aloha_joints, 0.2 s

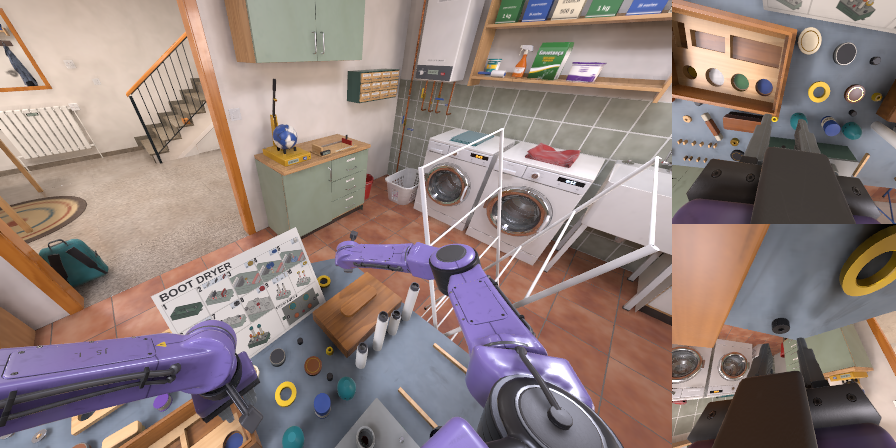R joints 79 45 70 65 -115 -54 -85, 680 -427 52, 50 -34 -79, 56 83 -1, 36. L joints 128 16 50 121 -51 -60 109, 363 40 179, 0 0 -100, 16 -99 0, 35. Torso joints 814. Base. Camera 127 -44 745, 69 -41 -60, -50 -86 0
[2.225, 0.275, 0.881, 2.115, -0.886, -1.051, 1.909, 0.37, 1.377, 0.786, 1.221, 1.142, -1.999, -0.950, -1.475, 0.39, 0.814, 0.000, 0.000, 0.000]

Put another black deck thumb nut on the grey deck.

[2.225, 0.275, 0.881, 2.114, -0.885, -1.051, 1.909, 0.37, 1.357, 0.744, 1.217, 1.059, -1.991, -0.900, -1.515, 0.39, 0.814, 0.000, 0.000, 0.000]
